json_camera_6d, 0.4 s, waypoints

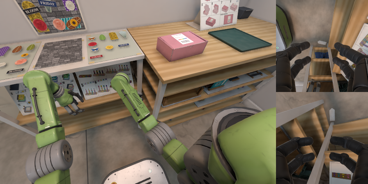R -21 63 754, 26 44 86, -96 18 20, 30, tips 19 -23 131, 18 23 131, -18 23 131, -18 -23 131. L -348 86 650, 21 53 82, -37 -73 57, 50, tips 18 33 147, 18 -33 146, -18 -33 146, -18 33 147. Base. Head -19 50. Camera 1185, 0 -64 -77
{"right": {"position": [-0.021, 0.063, 0.754], "rotation": [0.070, 0.879, -0.471, -0.963, 0.182, 0.197], "gripper": 0.030, "thumb": [0.019, -0.023, 0.131], "index": [0.018, 0.023, 0.131], "middle": [-0.018, 0.023, 0.131], "ring": [-0.018, -0.023, 0.131]}, "left": {"position": [-0.348, 0.086, 0.650], "rotation": [-0.906, 0.422, -0.038, -0.366, -0.734, 0.572], "gripper": 0.050, "thumb": [0.018, 0.033, 0.147], "index": [0.018, -0.033, 0.146], "middle": [-0.018, -0.033, 0.146], "ring": [-0.018, 0.033, 0.147]}, "base": [0.000, 0.000, 0.000], "head": [-0.329, 0.869]}

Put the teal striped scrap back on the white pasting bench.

{"right": {"position": [-0.021, 0.128, 0.832], "rotation": [0.070, 0.880, -0.471, -0.963, 0.182, 0.197], "gripper": 0.030, "thumb": [0.019, -0.023, 0.131], "index": [0.018, 0.023, 0.131], "middle": [-0.018, 0.022, 0.131], "ring": [-0.018, -0.023, 0.131]}, "left": {"position": [-0.348, 0.152, 0.727], "rotation": [-0.906, 0.423, -0.038, -0.366, -0.734, 0.572], "gripper": 0.050, "thumb": [0.018, 0.033, 0.147], "index": [0.018, -0.033, 0.146], "middle": [-0.018, -0.033, 0.146], "ring": [-0.018, 0.033, 0.147]}, "base": [0.000, 0.000, 0.000], "head": [-0.328, 0.869]}
